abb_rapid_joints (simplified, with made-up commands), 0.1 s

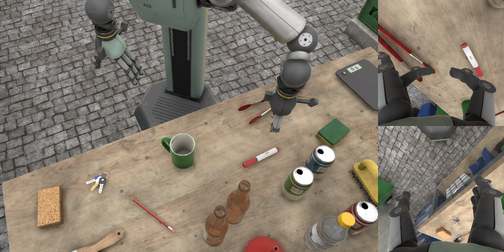R joints 138 8 -113 95 -71 46 85, 485 -2 155, 0 0 -100, 0 100 0, 126, tips 0 -75 145, 23 74 147, 0 74 147, -23 74 147. L joints 135 1 116 97 57 45 -3, 448 529 88, -6 -1 -100, 99 12 -6, 31, tips 0 26 129, 23 -100 131, 0 -23 131, -23 -100 131. Torso joints 582. Camera 1059 465 880, -52 -19 -83, -35 94 0
T_ROB_R: MoveAbsJ [137.7,7.8,-113.2,94.5,-70.7,45.7,84.7], v10, fine, tool0;
T_ROB_R: g_MoveTo 126.1;
T_ROB_R: Set_thumb [0.0,-75.3,145.1];
T_ROB_R: Set_index [23.0,73.6,146.7];
T_ROB_R: Set_middle [0.0,73.6,146.7];
T_ROB_R: Set_ring [-23.0,73.6,146.7];
T_ROB_L: MoveAbsJ [135.1,0.5,115.9,97.4,57.3,44.6,-2.6], v10, fine, tool0;
T_ROB_L: g_MoveTo 30.7;
T_ROB_L: Set_thumb [0.0,25.6,128.9];
T_ROB_L: Set_index [23.0,-100.3,131.3];
T_ROB_L: Set_middle [0.0,-22.8,130.6];
T_ROB_L: Set_ring [-23.0,-100.3,131.3];
Set_torso [581.8];

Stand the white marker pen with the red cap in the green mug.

T_ROB_L: MoveAbsJ [135.5,2.9,118.7,94.7,55.3,46.0,7.5], v150, fine, tool0;
T_ROB_L: g_MoveTo 30.4;
T_ROB_L: Set_thumb [0.0,25.0,128.4];
T_ROB_L: Set_index [23.0,-102.3,129.3];
T_ROB_L: Set_middle [0.0,-22.9,130.4];
T_ROB_L: Set_ring [-23.0,-102.3,129.3];
